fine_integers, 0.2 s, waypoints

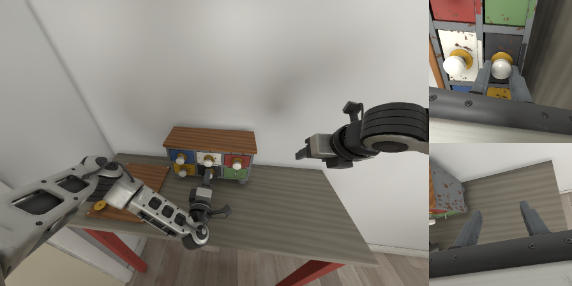R 471 -216 236, 57 2 -82, 5 -100 0, 62. L 482 99 80, 100 4 1, 0 16 -99, 29. Base. Camera 124 14 527, 78 12 -62, 16 -99 0
47121,-21562,23647,-29898,-693,-9274,6250,48188,9926,8011,-11084,12487,-10619,2941,0,0,0

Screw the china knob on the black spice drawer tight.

47103,-21567,23527,-29787,-669,-9476,6250,48246,9791,7801,-7245,14432,-6614,2329,2,-6,0
